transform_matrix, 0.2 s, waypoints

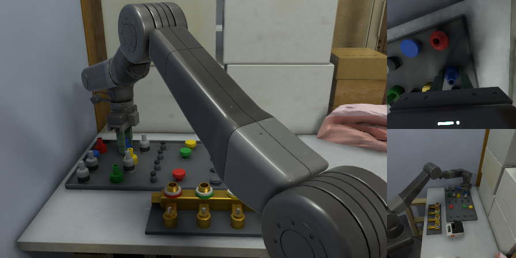R 777 137 769, 0 0 -100, 83 -56 0, 36. Base. Camera -186 249 1228, 87 -30 -39, -33 -94 -1
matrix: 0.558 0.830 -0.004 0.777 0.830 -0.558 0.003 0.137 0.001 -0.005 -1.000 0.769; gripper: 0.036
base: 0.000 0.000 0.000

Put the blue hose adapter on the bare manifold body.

matrix: 0.558 0.830 -0.002 0.776 0.830 -0.558 0.005 0.137 0.003 -0.004 -1.000 0.811; gripper: 0.000
